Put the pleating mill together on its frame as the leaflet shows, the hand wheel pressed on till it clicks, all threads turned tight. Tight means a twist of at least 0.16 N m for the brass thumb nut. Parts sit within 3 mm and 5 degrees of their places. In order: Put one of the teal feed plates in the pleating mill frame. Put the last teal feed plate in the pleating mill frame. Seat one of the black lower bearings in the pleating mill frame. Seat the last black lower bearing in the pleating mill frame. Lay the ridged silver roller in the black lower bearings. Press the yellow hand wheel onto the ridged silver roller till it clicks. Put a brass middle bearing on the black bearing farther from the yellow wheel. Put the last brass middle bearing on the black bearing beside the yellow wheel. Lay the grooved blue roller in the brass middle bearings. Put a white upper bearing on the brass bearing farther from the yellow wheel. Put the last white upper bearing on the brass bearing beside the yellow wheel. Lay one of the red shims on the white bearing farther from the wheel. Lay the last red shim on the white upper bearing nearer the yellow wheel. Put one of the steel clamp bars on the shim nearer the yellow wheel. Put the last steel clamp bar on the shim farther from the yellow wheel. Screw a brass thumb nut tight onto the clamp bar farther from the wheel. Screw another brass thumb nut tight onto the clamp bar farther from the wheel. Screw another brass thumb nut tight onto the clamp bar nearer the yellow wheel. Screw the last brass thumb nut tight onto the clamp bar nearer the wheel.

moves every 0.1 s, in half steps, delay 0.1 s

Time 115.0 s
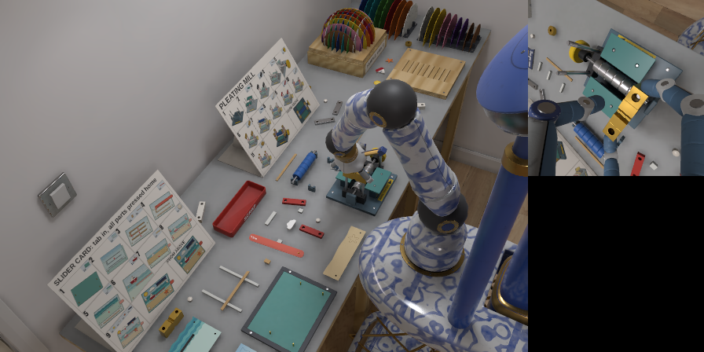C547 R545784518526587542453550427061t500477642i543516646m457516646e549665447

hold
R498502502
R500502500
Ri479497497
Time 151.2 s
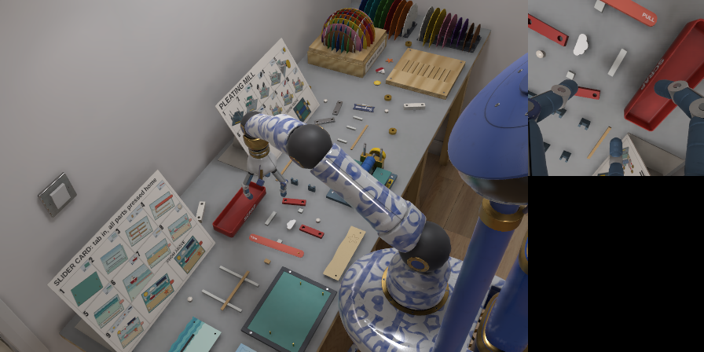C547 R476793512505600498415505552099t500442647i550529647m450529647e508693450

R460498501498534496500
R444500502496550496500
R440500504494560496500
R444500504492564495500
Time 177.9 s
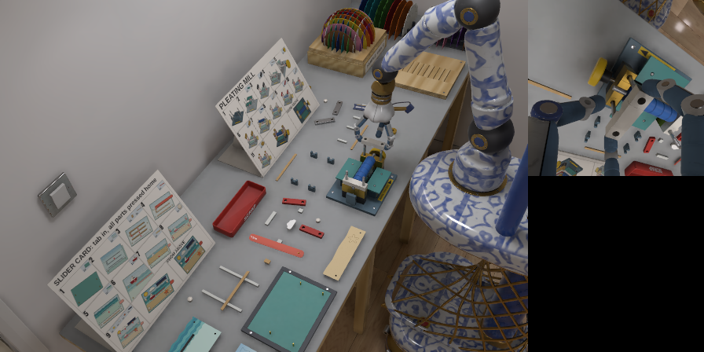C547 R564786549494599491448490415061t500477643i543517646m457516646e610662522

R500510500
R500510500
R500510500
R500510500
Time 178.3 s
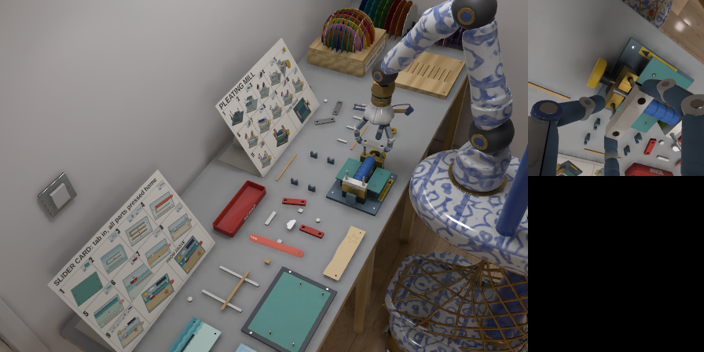C547 R564788549494599491448490415061t500477643i543517646m457516646e609662523

R500510500
R500508500
R500508500
R500510498
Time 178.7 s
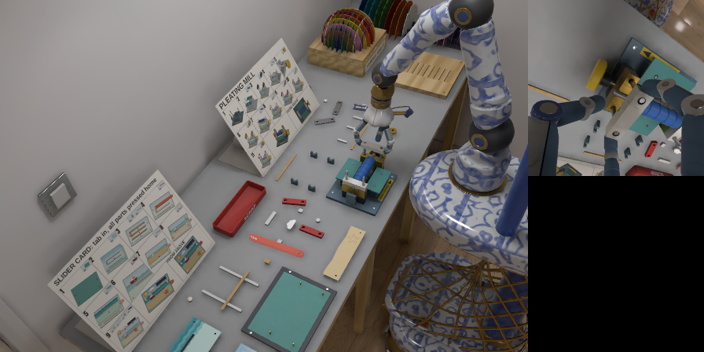C547 R564790549494599491448490415061t500477643i543517646m457516646e608663525

R500508498
R500504500
hold
hold
hold
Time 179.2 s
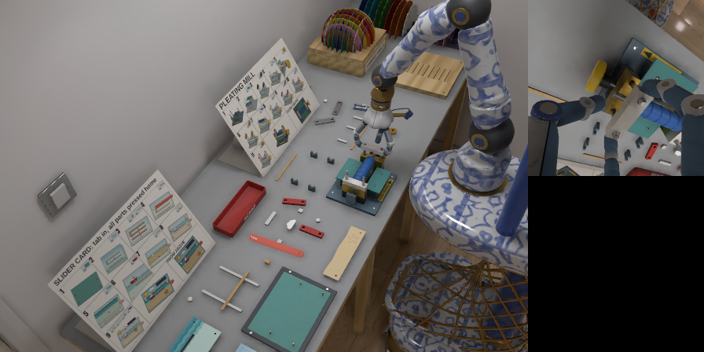C547 R564791549494599491448490415061t500477643i543517646m457516646e607664526

R502520500
R502538500
R500536500
R500524500
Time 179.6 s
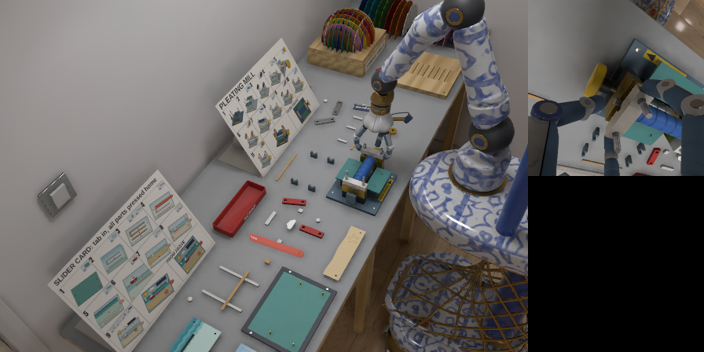C547 R564797549494599491448490415061t500477643i543517646m457516646e604665528

R500512500
R500504500i480497497
hold
hold
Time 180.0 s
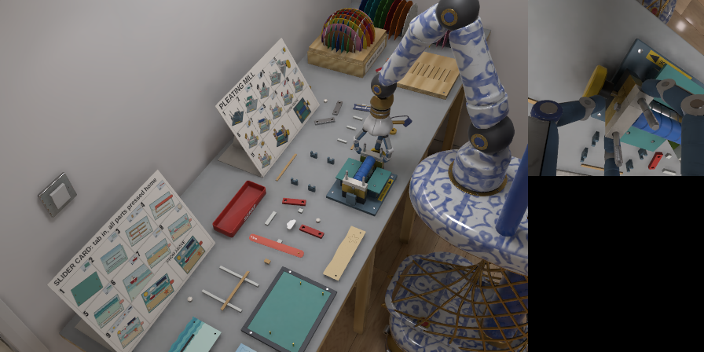C547 R564799549494599491448490415061t500477643i543516646m457516646e602667531

Ri480496497m520496497
Rt500494501i485498498m515498498
Rt500479503i496504500m504504500
Rt500469504i505510501m494510501
Rt500473502i507511501m492511501
Ri508510500m492510500
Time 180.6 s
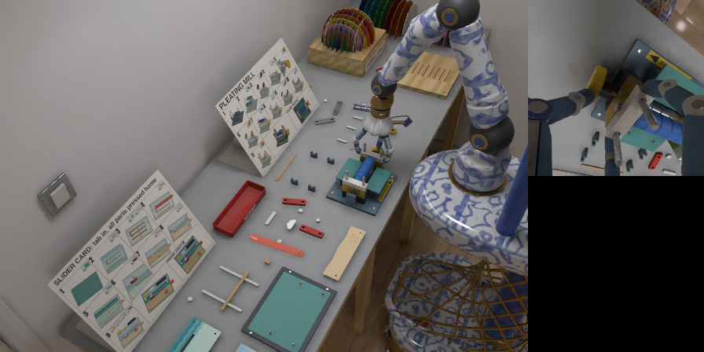C547 R564799549494599492448490415078t500457646i545520646m455520646e603667531

Ri504505500m497506500
Ri501502500m500502500
Ri499500500
hold
hold
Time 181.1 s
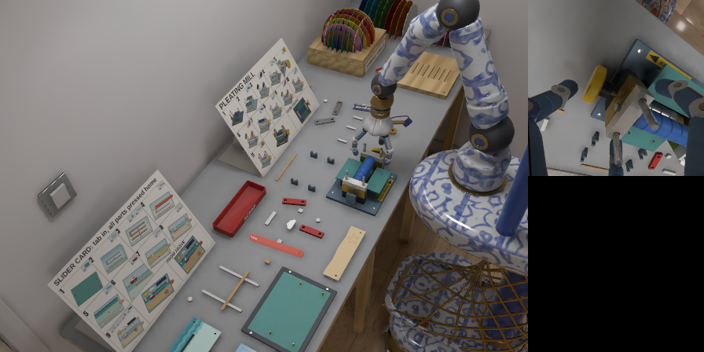C547 R564799549494599491448490415101t500442647i551529647m449529647e602667531

R500488500
R500476500
R500470500
R500472500
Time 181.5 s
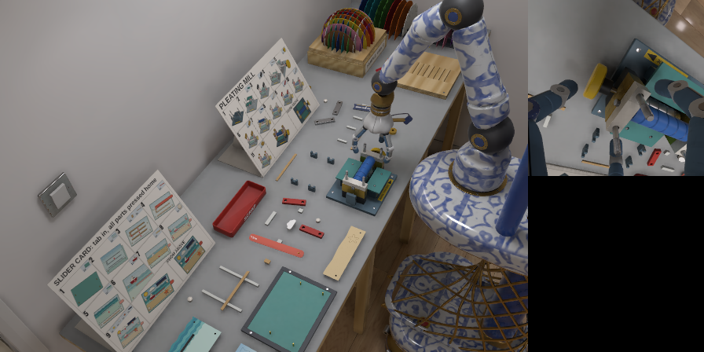C547 R564796549494599492448490415100t500442647i550529647m449529647e604666529

R500482502
R500494500
hold
hold
hold
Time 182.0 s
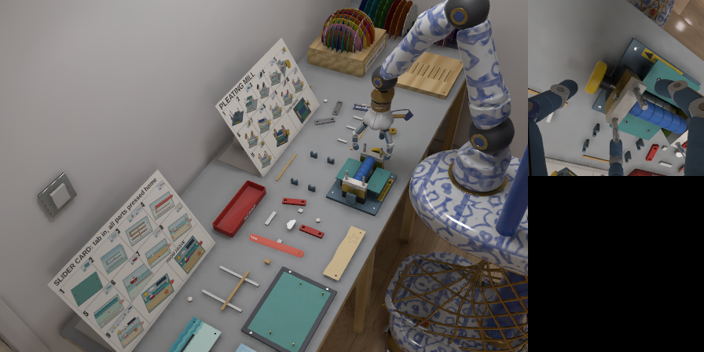C547 R564793549494599491448490415100t500442647i550529647m449529647e606664526

Rt500496501i503502501m497502501
Rt500488502i510506501m491505501
Rt500483501i516509500m484509500
Rt500485500i516509499m484509499
Rt500487498
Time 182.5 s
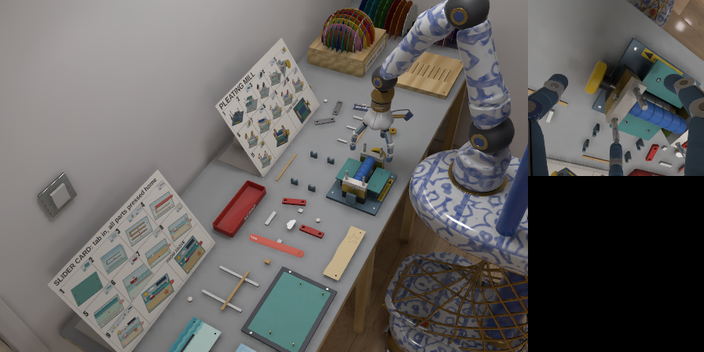C547 R564793549494599491448490415130t500427648i563536648m437536648e606664526

Ri505503499m495503499
Rt500497499
hold
R500496500t500506500i497499500m503499500
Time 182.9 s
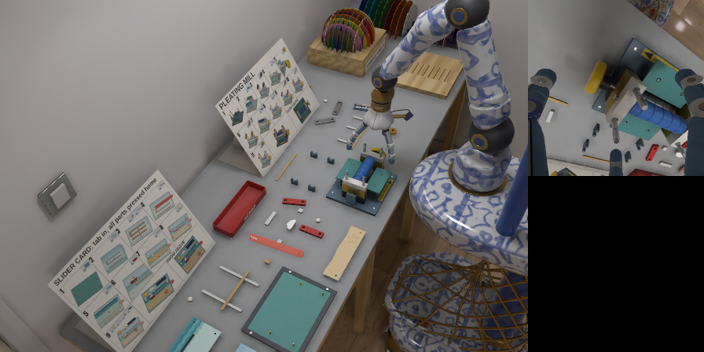C547 R564793549494599491448490415142t500418647i571541647m429541647e606664526

R500474500t500511500i492496500m507496500
R496450498500506500500t500512500i490494500m510494500
R475440488500526498500t500510500i490494500m510494500
R451444479502546498500t500506500i491494500m509494500
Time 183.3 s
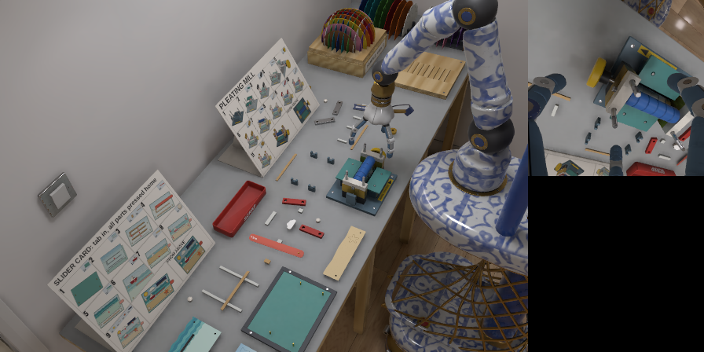C547 R563785548494599492444490417125t500430647i561536647m438536647e609662523

R434458473502560498500t500504500i490494500m509494500
R428470469500566498500t500504500i490494500m510495500
R428482469500568498500t500506500i490495500m510495500
R432490469500568498500t500507500i490494500m510495500
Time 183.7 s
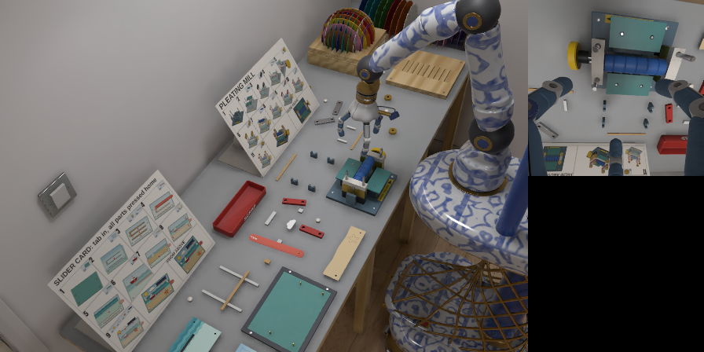C547 R549777543493600496414492450103t500437647i549528647m450529647e609661517

R434494471502568498500t500508500i490494500m510494500
R436496472500568498500t500508500i490494496m510494497
R438500472500568500500t500509500i490494491m510494492
R440504474500568500500t500509500i489494487m510494488
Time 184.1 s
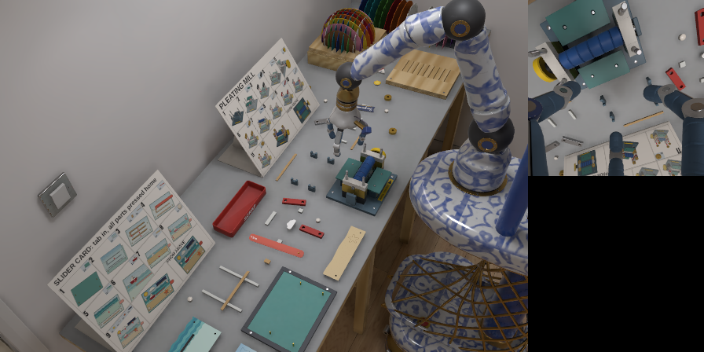C547 R536776537494600500401494491080t500446647i539522646m461523646e600663515

R442508474500568498500t500509497i491495490m510494489
R440510474500566498500t500511492i497498494m504498494
R442512474500566500500t500511489i498499498m503498497
R441516476500568500500t500512490m499500500
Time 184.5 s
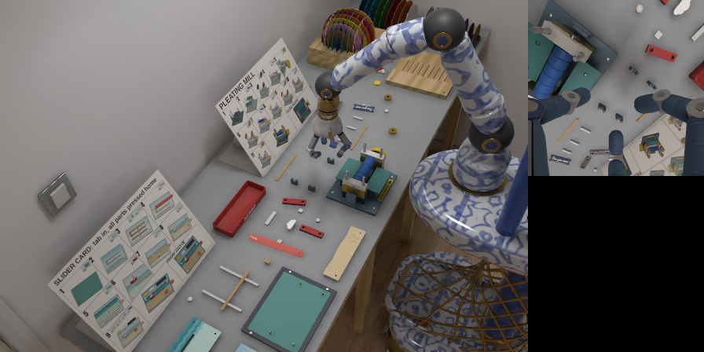C547 R523777531497600502409496541053t500459643i527515633m473516633e590668512

R443522476498568500500t500511497i491495496m508495496
R443526476498568500500t500497503i499500500m501500500
R445532476500568500500t500497500
R445540476500566500500t500500496i504502502
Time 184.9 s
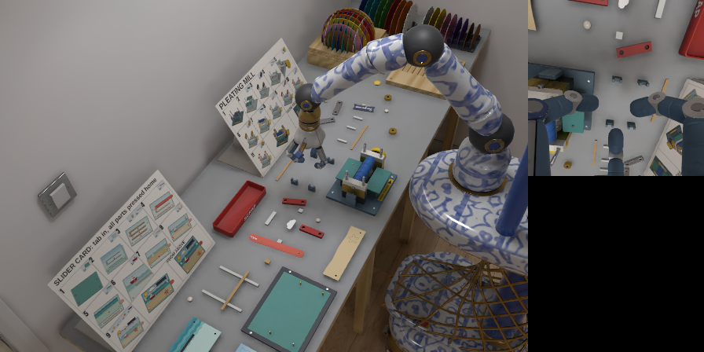C547 R509782526500600502445498584042t500468638i523513631m476514632e578675508

R449550479498566502500t500507496i493495497m508495496
R455562481498568502500t500500499i501500500m499500500
R465576484498568502500t500500499
R473586488498564502500
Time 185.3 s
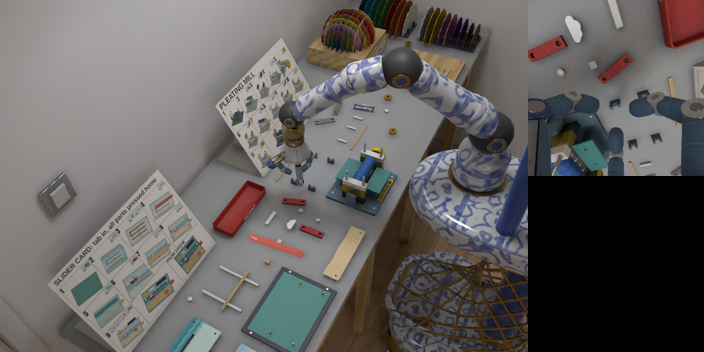C547 R499794521501600501492499600039t500470634i523513631m477513631e566686504

R486582497500544502500
R498568500500522502500
R502538500
R500514500
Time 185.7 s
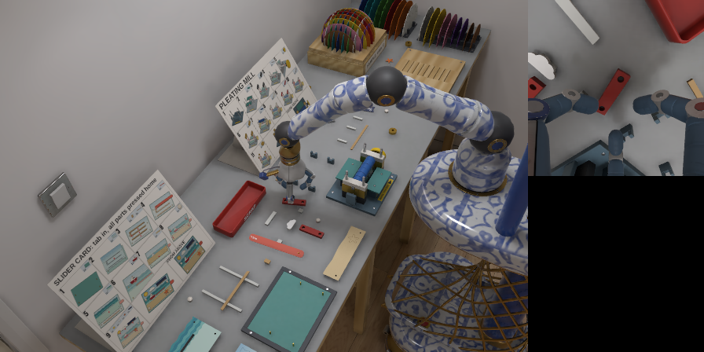C547 R496810520501600500520500598044t500470633i526515632m474515632e558697502

R500502500
hold
R500500500
R502514496500502500500
R502528494
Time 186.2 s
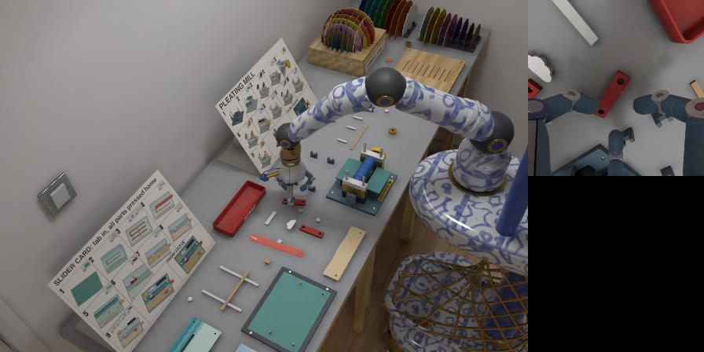C547 R496811520500600500520500598044t500470633i526515632m474515632e557698502

R500534496
R500534498500500502500
R500528500
R500518500
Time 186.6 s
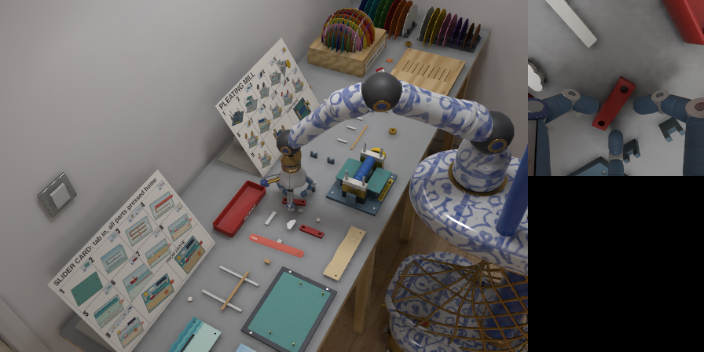C547 R496818519500600500521500598044t500470633i526515632m474515632e555702502

R500508500
hold
hold
hold
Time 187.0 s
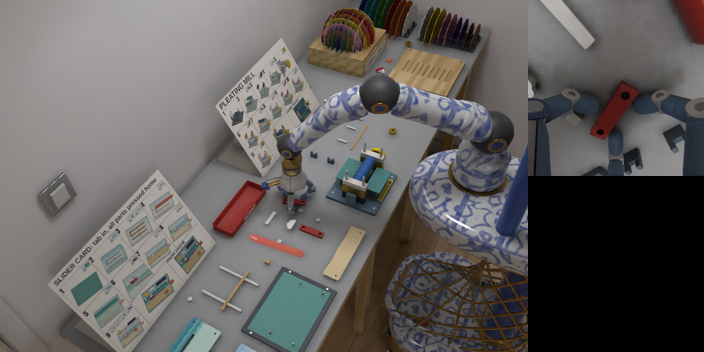C547 R496821519500600500521500598044t500470633i526515632m474515632e554703502

hold
R502502500
hold
R500502500t500504500i498499500m502499500
R500502500t500510500i493496500m507496500
R500502500t500513500i490495500m510494500
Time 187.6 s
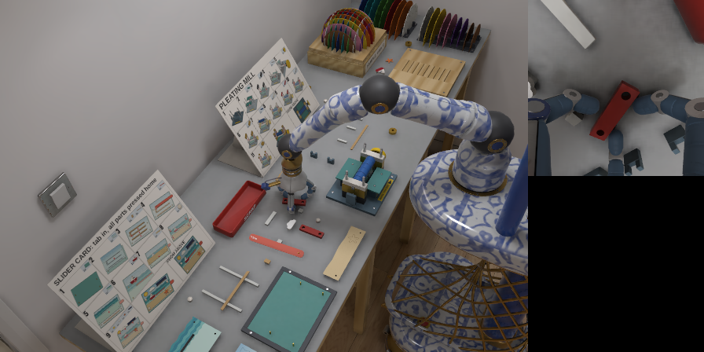C547 R496821519500600500521500598041t500472633i525514632m475514632e554703502

R500502500i490495500m510494500
Rt500498499i499499499m501500499
Rt500499497i500498497m501498497
hold
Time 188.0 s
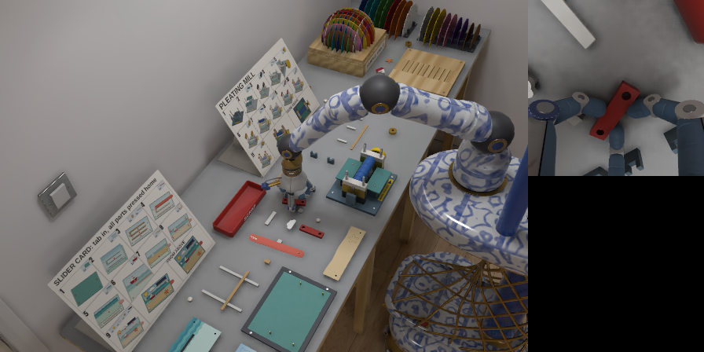C547 R496821519500600500521500598027t500478633i518512632m482512632e554703502

R500500500t500504499i498497499m503497499
Rm502497500
Ri498497500
hold
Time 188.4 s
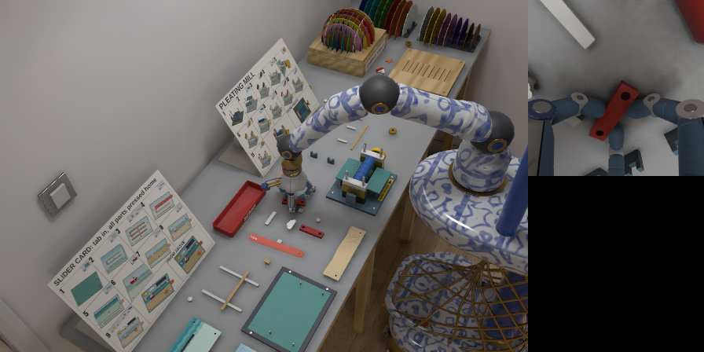C547 R496821519500600500521500598026t500478632i518511632m482511632e554703502

hold
R500494500i498497499
R500488500
R500476500
R502464500
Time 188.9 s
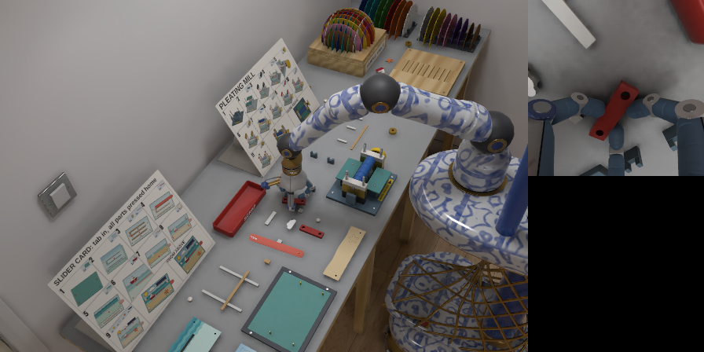C547 R496819519500600500521500598026t500478632i517511632m482511632e555703502

R508442501500504500500
R522424499500508500500
R550414499500512498500i499496498m501496498
R576412501500516498500
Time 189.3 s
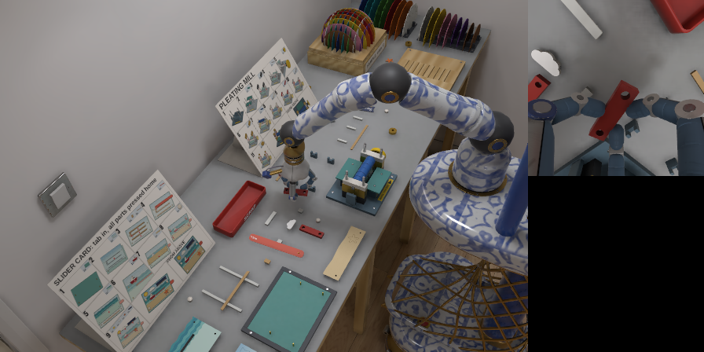C547 R500806519499600500524500597026t500478632i517511632m482511632e560694501

R592418498500520498500
R602428499500524498500
R608438497500524498500
R610446499500522496500
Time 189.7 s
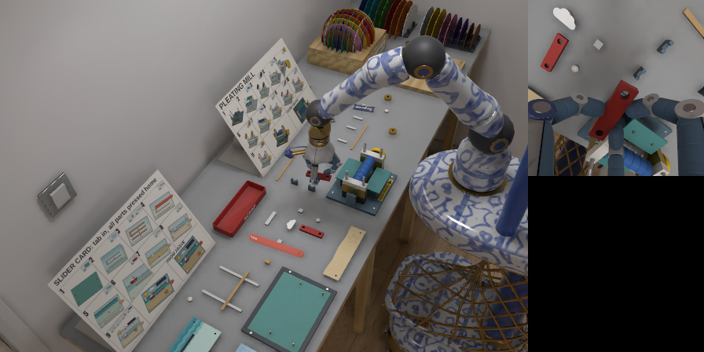C547 R520789518499600500539500592026t500478633i518510632m482510632e577676498

R610464499500520496500
R602482499500516496500
R572508499500512498500
R538530501
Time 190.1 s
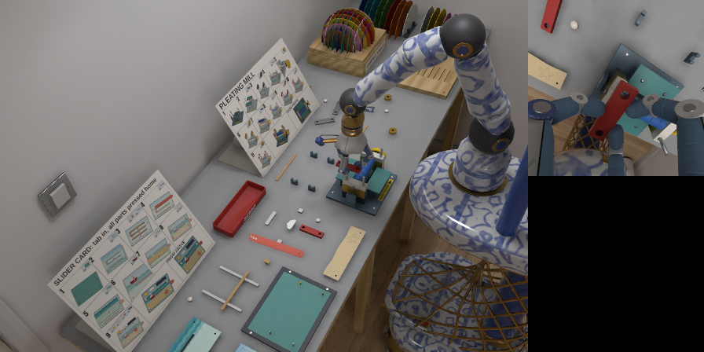C547 R542783518499600500551500586026t500478633i518510632m482510632e596664498

R514526501500504496500
hold
hold
hold
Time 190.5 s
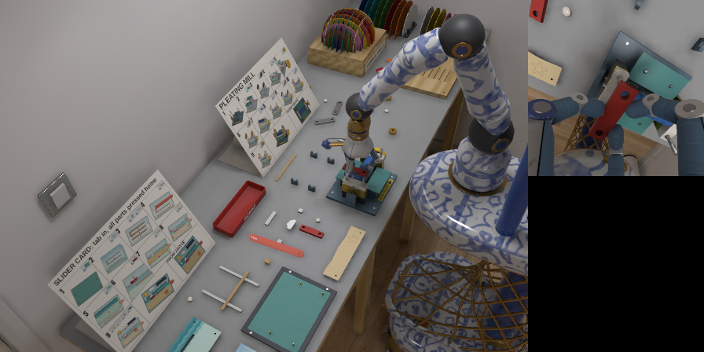C547 R545787518500600500553500585026t500478633i518510632m482510632e596664498

R500500500
R500504498500498502500
R502508498498498504500i499497499m500497499
R500510498498498504500
R500510498500500504500
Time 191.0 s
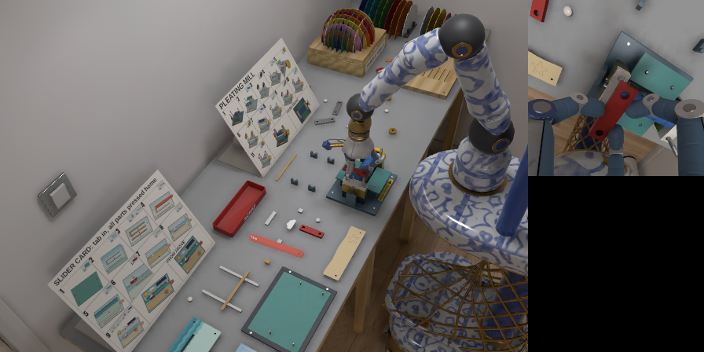C547 R545788518499600500552501585026t500478633i517510632m482510632e596664499

R502510498500500502500
R502510498
R500510500
R500510500
